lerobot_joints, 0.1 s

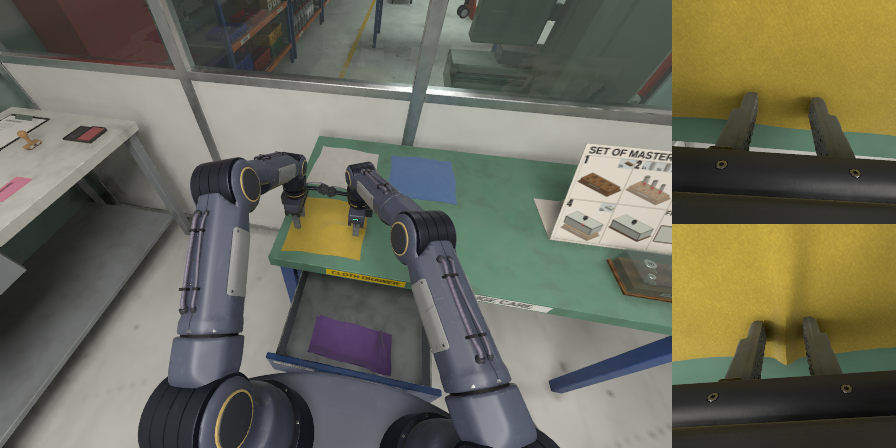R joints -23 87 -7 29 -12 71 -63, 638 49 863, 0 0 -100, 100 0 0, 32. L joints 2 66 -6 54 -17 60 -86, 638 242 871, 0 0 -100, -100 0 0, 44. Torso joints 577. Base. Head 10 50. Camera 50 15 1586, 63 11 -77, 17 -98 0
{"right_j1.pos": -22.8, "right_j2.pos": 87.3, "right_j3.pos": -7.2, "right_j4.pos": 29.3, "right_j5.pos": -12.1, "right_j6.pos": 71.3, "right_j7.pos": -63.2, "right_grip.pos": 29, "left_j1.pos": 2.2, "left_j2.pos": 65.8, "left_j3.pos": -5.9, "left_j4.pos": 54.3, "left_j5.pos": -17.0, "left_j6.pos": 59.6, "left_j7.pos": -86.1, "left_grip.pos": 40, "t1.pos": 576.6, "forward.pos": 0.0, "left.pos": 0.0, "turn_left.pos": 0.0, "pan.pos": 10.0, "tilt.pos": 50.0}

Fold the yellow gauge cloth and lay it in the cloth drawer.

{"right_j1.pos": -22.6, "right_j2.pos": 87.6, "right_j3.pos": -7.2, "right_j4.pos": 29.4, "right_j5.pos": -12.1, "right_j6.pos": 71.0, "right_j7.pos": -63.3, "right_grip.pos": 25, "left_j1.pos": 2.2, "left_j2.pos": 65.8, "left_j3.pos": -5.9, "left_j4.pos": 54.2, "left_j5.pos": -17.0, "left_j6.pos": 59.7, "left_j7.pos": -86.1, "left_grip.pos": 40, "t1.pos": 576.3, "forward.pos": 0.0, "left.pos": -0.1, "turn_left.pos": 0.0, "pan.pos": 10.0, "tilt.pos": 50.0}
